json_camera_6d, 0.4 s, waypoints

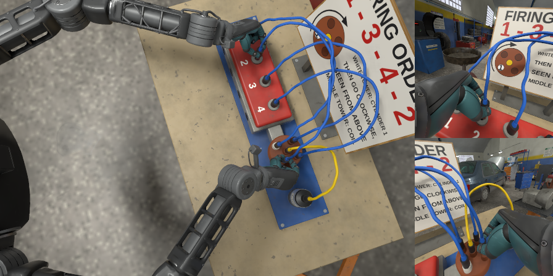R 228 64 959, 29 -40 87, 88 46 -9, 4, tips 15 33 124, 16 59 125, 6 45 63, -10 43 56. L 157 -264 998, 52 47 72, -59 80 -10, 7, tips 16 -31 124, 16 -61 125, 7 -45 63, -10 -43 55. Base. Camera 1956, 0 -15 -99
{"right": {"position": [0.228, 0.064, 0.959], "rotation": [0.361, -0.795, -0.488, 0.885, 0.457, -0.090], "gripper": 0.004, "thumb": [0.015, 0.033, 0.124], "index": [0.016, 0.059, 0.125], "middle": [0.006, 0.045, 0.063], "ring": [-0.010, 0.043, 0.056]}, "left": {"position": [0.157, -0.264, 0.998], "rotation": [0.617, 0.375, -0.692, -0.595, 0.798, -0.098], "gripper": 0.007, "thumb": [0.016, -0.031, 0.124], "index": [0.016, -0.061, 0.125], "middle": [0.007, -0.045, 0.063], "ring": [-0.010, -0.043, 0.055]}, "base": [0.000, 0.000, 0.000]}

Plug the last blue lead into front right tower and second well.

{"right": {"position": [0.227, 0.064, 0.961], "rotation": [0.361, -0.795, -0.488, 0.885, 0.457, -0.091], "gripper": 0.000, "thumb": [0.018, 0.060, 0.113], "index": [0.021, 0.033, 0.113], "middle": [0.006, 0.045, 0.064], "ring": [-0.010, 0.043, 0.056]}, "left": {"position": [0.157, -0.268, 1.002], "rotation": [0.617, 0.376, -0.691, -0.595, 0.798, -0.098], "gripper": 0.000, "thumb": [0.018, -0.059, 0.113], "index": [0.020, -0.035, 0.113], "middle": [0.007, -0.045, 0.062], "ring": [-0.010, -0.043, 0.055]}, "base": [0.000, 0.000, 0.000]}
